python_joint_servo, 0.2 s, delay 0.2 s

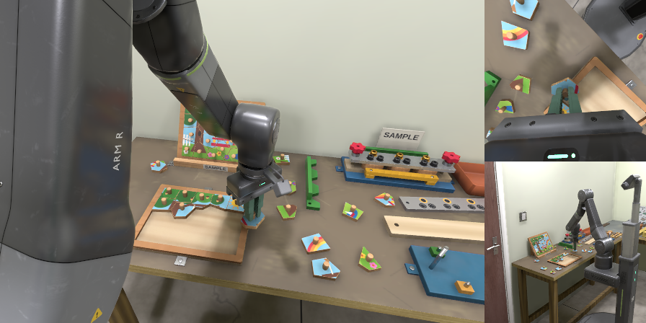R joints 12 37 103 0 39 123, 449 -151 869, 0 0 -100, -71 71 0, 11. Torso joints 449. Base. Camera 27 -186 1331, 79 12 -60, 16 -99 2
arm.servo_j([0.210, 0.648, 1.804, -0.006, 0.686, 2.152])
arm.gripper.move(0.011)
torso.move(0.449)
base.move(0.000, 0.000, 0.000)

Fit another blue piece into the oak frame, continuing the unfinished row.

arm.servo_j([0.063, 0.629, 1.842, 0.005, 0.664, 1.991])
arm.gripper.move(0.000)
